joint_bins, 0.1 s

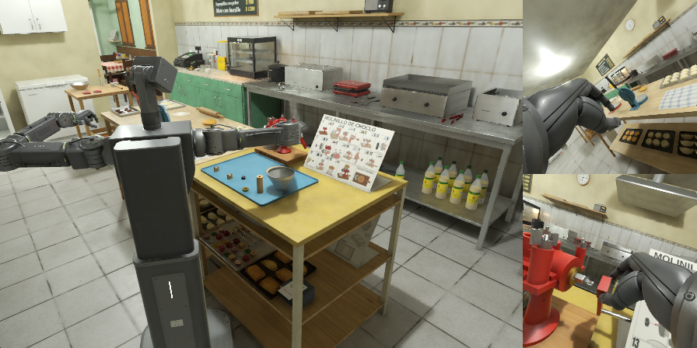R joints 73 84 -87 75 10 -28 115, 565 -685 173, 65 -17 -74, 40 -75 52, 12, tips 11 22 104, 13 56 105, 5 38 53, -8 36 47, -18 35 43. L joints 106 89 -96 114 96 -21 6, 541 324 314, 55 -36 -76, -74 23 -64, 7, tips 12 -26 104, 13 -53 105, 5 -37 62, -8 -34 55, -18 -33 50. Torso joints 755. Base. Camera -1173 -175 765, 89 -15 -42, -18 -98 -3

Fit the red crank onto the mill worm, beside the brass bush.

126 128 129 128 125 130 136 0 128 128 128 128 128 128 128 128 128 128 128 128 128 128 128 128 128 128 128 128 128 128 21 128 128 128 128 128 128 128 128 128 128 128 128 128 128 128 128 128 128 128
